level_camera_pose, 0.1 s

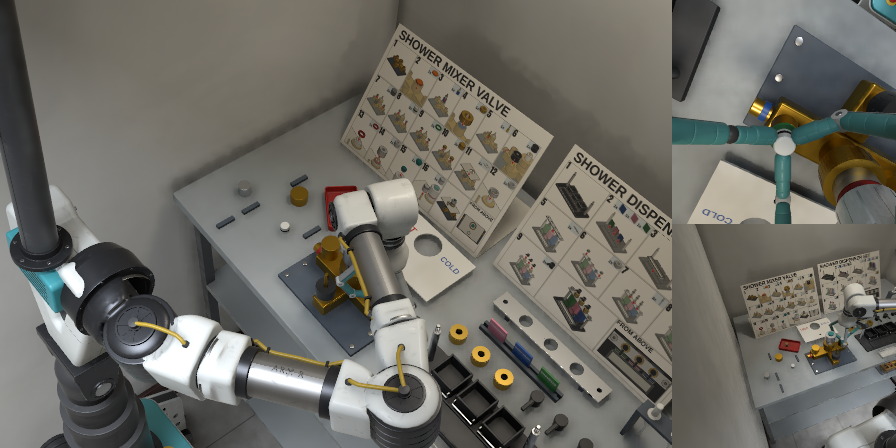R 139 1366 882, 0 100 0, -62 0 78, 15, tips 0 -13 167, 12 7 167, -13 6 167. Camera 1417, 3 79 62, 100 -4 0
R535842471500600500438500578015t500500500i500500500m500500500

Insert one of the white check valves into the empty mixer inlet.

R535842471500600500438500578000t500503499i496498498m504498498
